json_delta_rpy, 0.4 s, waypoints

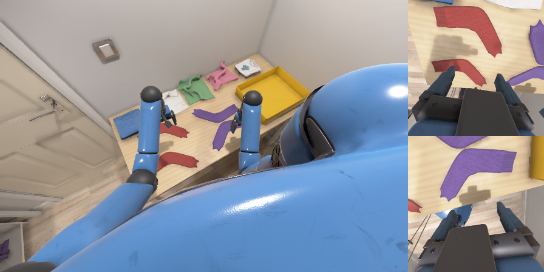R 378 -389 167, 0 0 -100, 0 -100 0, 94. L 531 -21 213, 0 0 -100, 0 -100 0, 94. Base. Camera 86 -27 895, 40 -19 -89, -43 -90 0

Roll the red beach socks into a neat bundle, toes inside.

{"right": {"position": {"x": 3.1, "y": 4.1, "z": -52.2}, "rotation": {"roll": 0.0, "pitch": 0.0, "yaw": -0.5}}, "left": {"position": {"x": 2.3, "y": 2.3, "z": -52.9}}}
